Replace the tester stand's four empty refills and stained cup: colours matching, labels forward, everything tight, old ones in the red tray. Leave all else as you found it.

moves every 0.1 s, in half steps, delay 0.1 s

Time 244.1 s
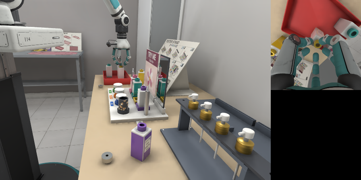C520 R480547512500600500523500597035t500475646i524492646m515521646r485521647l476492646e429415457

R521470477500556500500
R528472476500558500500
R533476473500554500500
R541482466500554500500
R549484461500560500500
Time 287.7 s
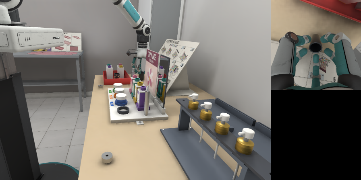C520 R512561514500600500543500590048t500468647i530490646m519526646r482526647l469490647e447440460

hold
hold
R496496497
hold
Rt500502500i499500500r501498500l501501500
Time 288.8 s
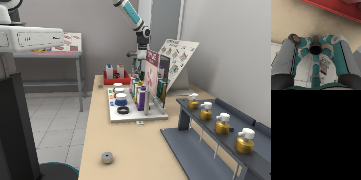C520 R512563514500600500543500590036t500474647i526492646m516523646r485520647l474492647e447441461

Rt500500499i496501500m498496500r500499499l505502500
Ri500499500m498496500l505502500
Rt500503499i498500499m500499500r502496498l502501499
Rt500508497i493502496m496496497r506491496l507502496
Rt500512496i487505494m492491494r510488494l513504493
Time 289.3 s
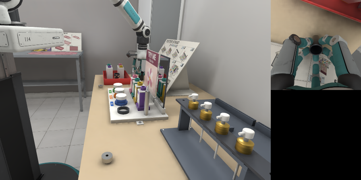C520 R512563514500600500543500590033t500475647i524492647m515520647r486519647l478493648e447441461

R497496499t500513494i484506492m490488492r511486492l516504491
R495478496l515504492
R492456490500498500500
R482444471r510486492
R470442450500496500500
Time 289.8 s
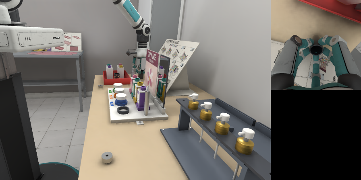C520 R511559513500600500543500590029t500478646i523493646m514519646r487518647l479494646e446438460

R455442427500494500500
R444442407500492500500
R442446395500490500500
R445452389498490501500
R449460384498490501500
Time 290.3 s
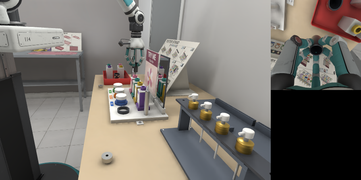C520 R500544493501600501537499593029t500478646i523493646m514519646r487518647l479494646e437414447

R453464382498490501500
R460468378498490501500
R467474374498490501500
R477480371498490501500
R486486371498490501500t500511495m490489493l514502493
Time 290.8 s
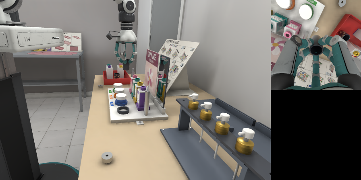C520 R489535460501600501528499596029t500478646i523493646m514519646r487518647l479494646e425398429

R494492369498490501500
R500498368498490501500
R504506367498490501500
R507512368498488501500
R510520369497488499500
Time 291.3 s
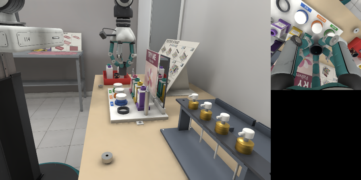C520 R487534425500600501519499598029t500478647i523493646m514519646r487518647l479493646e422394414

R509530372497490499500
R508540386497490499500
R508546404497492499500
R504550436497494499500
R502550467
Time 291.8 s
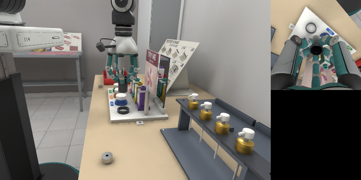C520 R490543394500600501509499600029t500478647i523493646m514519646r487518647l479493646e430398402

R499544487
R500536496
R500520500500500500500
R500506500
hold
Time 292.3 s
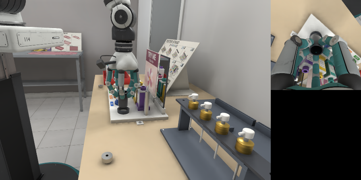C520 R490554390500600500508500600029t500478647i523493646m514519646r487518647l479493646e438404398

hold
R497502499500500496500m490488492r510487492
R499506498500500491500
R499508498499500487500
R496508497
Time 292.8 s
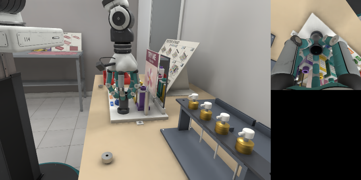C520 R491555390504600500508500600029t500478647i522493646m514519646r487518647l479493646e438404398

R497508499500500496500
R497510499
R497510499
R497508499
R497512499
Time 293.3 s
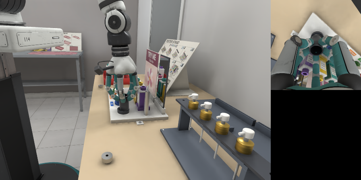C520 R491557390508600500508500600029t500478647i523493646m514519646r487518647l480493646e439405398

R499516498
R499498498
Rt500512495i485505493m492489494r510486492l514505493
hold
hold
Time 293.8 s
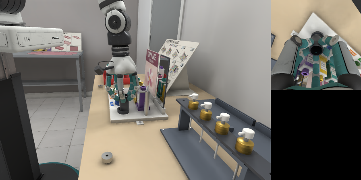C520 R491557389508600500508500600029t500478647i523493646m514519646r487518647l479494646e439405398

hold
hold
R497502499
R497506499m490489493l515503493
R497508499
R497512499
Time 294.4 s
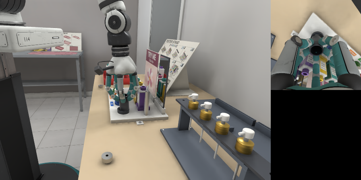C520 R491557389508600500508500600029t500478647i523493646m514519646r488518647l480494646e439405398

R497516499
R499500498500500500500m491489493l514504493
hold
hold
R497500499
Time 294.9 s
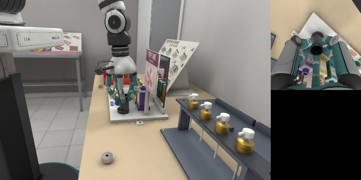C520 R491557389508600499508500600029t500478647i523493646m514519646r488518647l480494646e439405398

hold
hold
R497494499
R497488499
R497488499
hold
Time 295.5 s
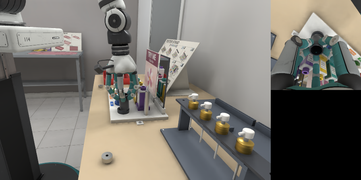C520 R491556389508600499508500600029t500478647i523493646m514519646r488518647l480494646e438404398

hold
hold
R500498500502500503500
R503498501500500509500
R502502499500500509500
R500506500
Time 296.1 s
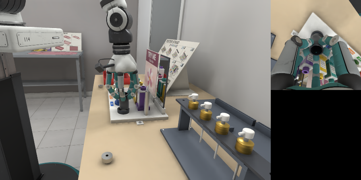C520 R491556390505600500508500600029t500478647i523493646m514519646r488518647l480494646e438404398

R497508499
R497508499
R499508498
R499512498
R499514498
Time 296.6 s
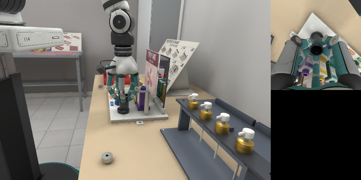C520 R491557390503600500508500600029t500478647i523493646m515519646r488518646l480494646e440406398

R499498498
R500498500
hold
hold
hold
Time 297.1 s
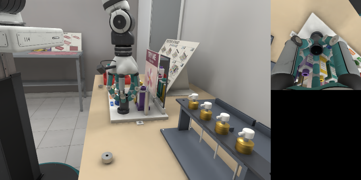C520 R491557390503600500508500600029t500478647i523493646m515519646r488518647l480494646e440406398

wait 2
R497504499
R497508499
R499512498
R499516498
R500518500
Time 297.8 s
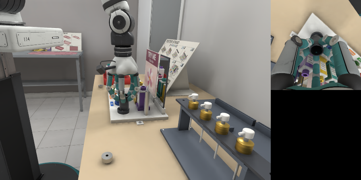C520 R491557389503600500508500600029t500478647i523493646m515519646r488518646l480494646e440406398

R500498500
hold
hold
hold
hold
hold
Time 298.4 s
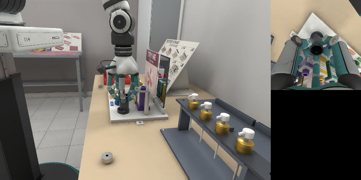C520 R491557390503600500508500600029t500478647i523493646m515519646r488518646l480494646e440406398

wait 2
R497500499
R498498501
R500498500
R501496497
R498494497
R496496497500500500500
R494496497
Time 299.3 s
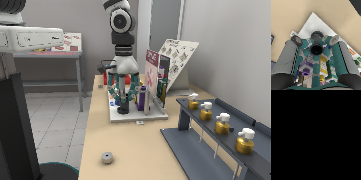C520 R492557389503600500508500600029t500478647i523493646m515519646r488518647l480494646e440406398

R495496498
R497498499
R497502499
hold
R499502498
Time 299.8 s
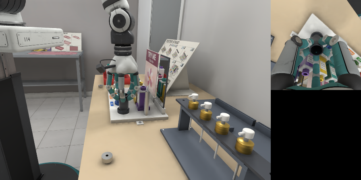C520 R491557389503600500508500600029t500478647i523493646m515519646r488518647l480494646e439405398

R499502498
R497502499
R499502498
R500502500
R500502500
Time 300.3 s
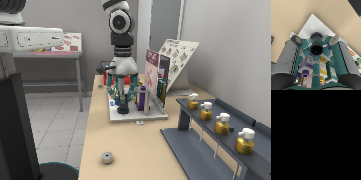C520 R491558389503600500508500600029t500478647i523493646m515519646r488518647l480494646e440406398

R499502498i486505493m491489494r510485491l515504492
R499502498500500500500t500508496i490503495m494493496r507489494l510503494
R499502498501500502500
R499502498
R499502498501500502500
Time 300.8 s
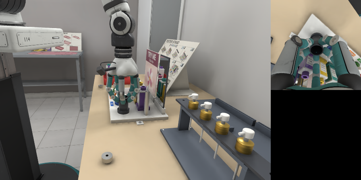C520 R491558389502600500508500600030t500478647i523492646m515519646r488518647l480494646e441407398

R497502499
R497502499501498502500
R497502499501498502500
R497502499501500502500
R497502499
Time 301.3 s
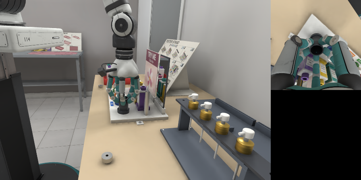C520 R491559389500600501507499600030t500478647i523492646m515519646r488518647l480494646e442408397

R499502498
R499502498
Ri489504495m493492495r508487493l511502494
R497504499501500502500t500510496i488505495m492490495r509486492l513503494
Rt500511495i487505494m491489494r510485491l514503493
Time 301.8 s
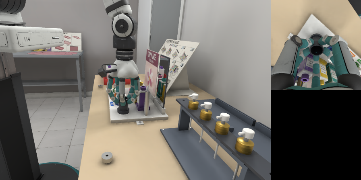C520 R491560389499600501507499600030t500478647i523492646m515519646r488518647l480494646e443408397

R497504499i486505493m490489493l515503492
hold
Rr510484491
R497502499499500503500
R497498499500500500500
hold
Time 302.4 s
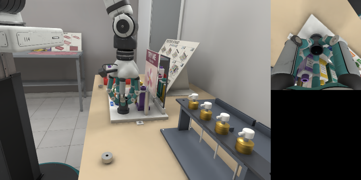C520 R491560389498600501507499600029t500478647i523493646m515519646r488518647l480494646e443409397

hold
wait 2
R499500498t500508497i490504496m493492496r508489494l510503495
Rt500502499i497501499m498498499r502497499l503501499
Rt500499500i501500500m500501500r499500500l499500500
Rr499500500
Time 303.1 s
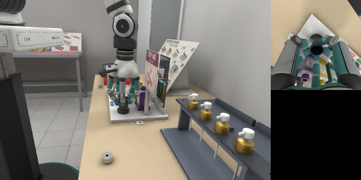C520 R491560389499600501507499600031t500477647i524492647m515520646r488519647l479494646e443408397

Rt500499500m500500499r500500499
Rt500499500i501500500m500501500r500501500l499499500
Rt500497500i503499500m502503500r498503500l497499500
Rt500492500i508497500m505507500r495507500l492497500
Rm505507500r494507499
Ri504498500m503504500r496504499
Rm500501501r498501500
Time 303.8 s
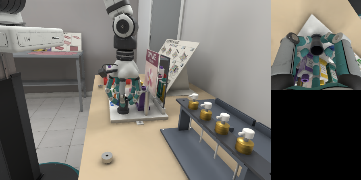C520 R491560389499600501507499600048t500469647i531490646m520527646r482526646l472491646e443408397

Ri499500500m499499500
R497492499m498499500
R497474499m499499500
R498456497500502500500
R500448484500508500500
R502450467500518500500
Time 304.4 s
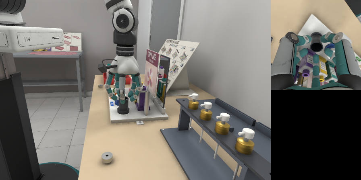C520 R491555389499600501508499600048t500468647i531490646m519526646r481526647l470491646e439405398

R513454445499530498500
R524462432499540498500
R535476428500546500500
R542490431498546501500
R539502442497538499500
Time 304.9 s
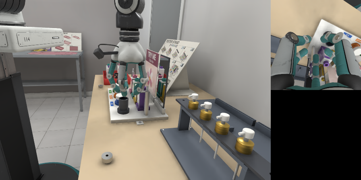C520 R496544375500600501537499593048t500468647i531490646m519526647r481526647l470491646e435403392

R530506458499528498500
R514504481
R503500494499504498500
hold
hold
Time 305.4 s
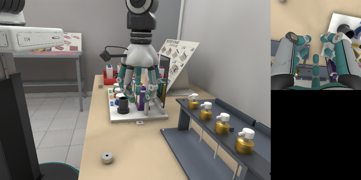C520 R503546365500600501556499583048t500468647i531490646m519526647r481526647l470491646e439407388

hold
hold
R498498501
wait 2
R498500501l499499501
Rt500496501i505499502m502503501r498503501l494498502
Rt500481505i523493505m511515505r489515505l475491506
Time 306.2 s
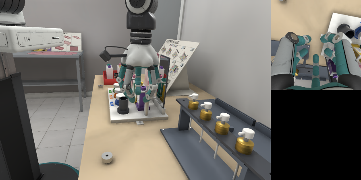C520 R504546366500600500556500583048t500468647i531490646m519526647r481526647l470490646e439407388

R497498499t500465504i552483501m523532504r477532504l451484501
Rt500451499i570477486m527537500r473538500l430477486
Rt500461495i560481479m525534495r475534495l441481479
Rt500475495m515521495
Ri515495488l484495488
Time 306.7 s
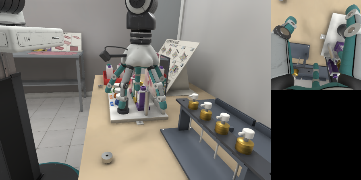C520 R503546366501600500556500583149t500416648i602467638m548566649r452566649l399467638e439407388

Ri507498494l493498494
Rl496499497
Rt500501500i502499498r501500500
R500492491500504500500t500507500m498497500r503497500
R502486478500510500500t500510500m496494500r505494500
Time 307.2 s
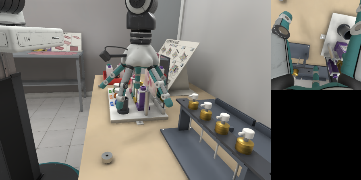C520 R503545365500600500557500582158t500411647i613464629m553572647r448572647l387464629e439407388

R506478465500516500500t500511500m494492500r506492500
R509474454500520500500t500509500m494492500r506491500
R514474451500524500500t500507500m494492500r506491500
R520476454500524500500t500505500m494492500r506491500
R530474458500524500500t500505500m494492500r506491500
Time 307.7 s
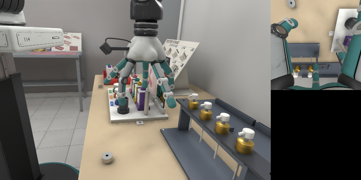C520 R507540355500600500571500571133t500426647i613463629m544561647r457560647l387464629e438407385

R537472464500524500500t500505500m494492500r507491500
R544474469500524500500t500506500m494492500r507491500
R552478469500524500500t500507500m494491500r507491500
R555482472500524500500t500508500m494491500r507490500
R556488473499522498500t500508500m494491500r507490500
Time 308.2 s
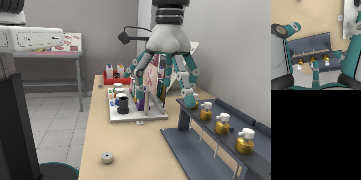C520 R519533345500600501585500553106t500434647i613463629m535549647r466547647l387464629e442412381

R562494475499524498500t500508500m493491500r507490500
R566498475500526500500t500508500m493491500r507490500
R566504475500526500500t500508500m493490500r507490500
R564510476499524498500t500509500m493490500r503495500
R556514478499522498500t500510500m496495500r503496500
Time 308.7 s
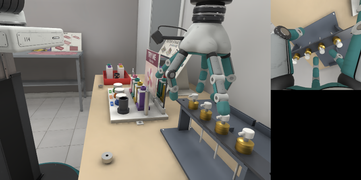C520 R537533338499600501595500531076t500447647i613463629m526536647r476533647l387464629e452426377

R546514484499518498500t500511500m496495500r502497500
R533516489499512498500t500511500
R519518494499508498500t500503499m498497499r502498499
R510522497t500506498i498501502m496495498r503495498l502501502
R503524498t500504500i501500500m500500499r501500500l500500499
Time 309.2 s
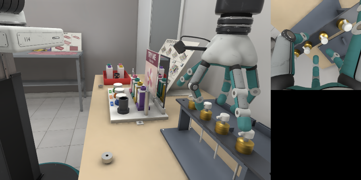C520 R547538335500600500598500519059t500460647i613463629m521529647r479529646l387464629e459441374

R500526500t500504499i500500501m499498499r501499499l501500500
R496528500t500506498i496501503m498496499r503497499l503501503
R497528502t500499500i499500500m501501500r499501500l498499499
R498526501t500499501i501500499m501502501r498502501
R498526501i502499498
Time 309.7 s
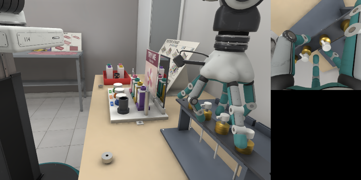C520 R547546335500600500598500519051t500465645i608465634m519526646r481527645l388464630e460446374

R497524499t500500501i505499496m501502501
R497514499
R498504501
Ri503499497
Ri501499499
Rt500501500i502499498
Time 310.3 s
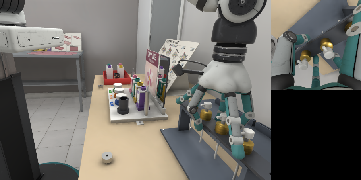C520 R547551335500600500598500519055t500464647i611464631m521529647r479529646l388463630e461449373

Rt500504500m498497500r502497500
Rt500506500m497496500
Rm497496500r503496500
Rt500506500m497496500r503496500
Rt500506500m497496500
Rt500501500m497496500r503496500
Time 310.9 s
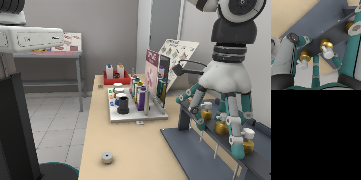C520 R547551335500600500598500519045t500470647i613463629m518525647r482525646l388463630e461449373

Rt500503498m499498499r501499499
Rt500511495i498501502m495493496r505493497l501501501
Rt500520490i495502504m491487492r508488493l504501504
Rt500523488i493503506m489484491r510485492l507502506
R498484501i494502505l508502506
R498462501i494502505m491484492l507502505
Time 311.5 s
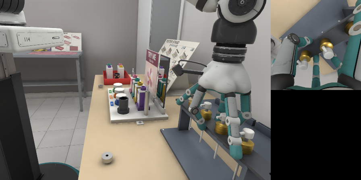C520 R547551335500600500598500519039t500473646i608465633m515523646r485523646l393465634e461449373

R498446501i494502505m493484492r508485492l506502505
R497442499i494502504l506503504
R497442499i494502504l506503504
R498442501i494502504m493483492r507484492l504502503
R495440503i493502504l505501503
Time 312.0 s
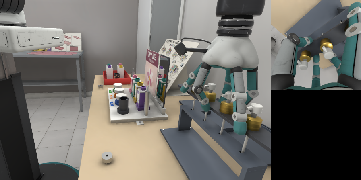C520 R547537335500600500598500519039t500473646i599468640m515523646r485523645l403469641e459442374

R494436506
R486434512m493483492l502500501
R479434523i496501502m494483492l501500500
R469432535
R460434547i496501502r506484492l501501500
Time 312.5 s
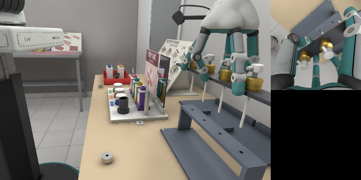C520 R544520338501600500598499519039t500473646i593470644m515523646r485523645l406469643e455431377

R447438561l502501501
R439442575l503501502
R435450589
R433460599
R436472604
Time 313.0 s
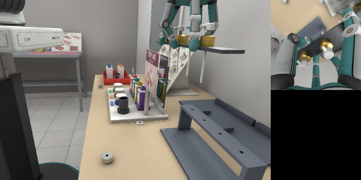C520 R531507355501600500598499519039t500473646i590470645m515523646r485523645l408470644e440408388

R443484607m495482492r505483493l500500499
R449496610
R454508615
R459520616r505483492l502501501
R464530616
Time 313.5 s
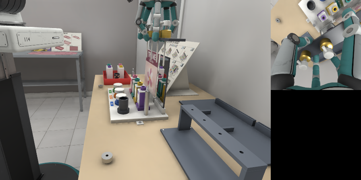C520 R515505388501600499598499519039t500473646i590470645m515523646r484523646l409470644e425396401

R467540614
R470550610
R473556592
R479560569
R488556541
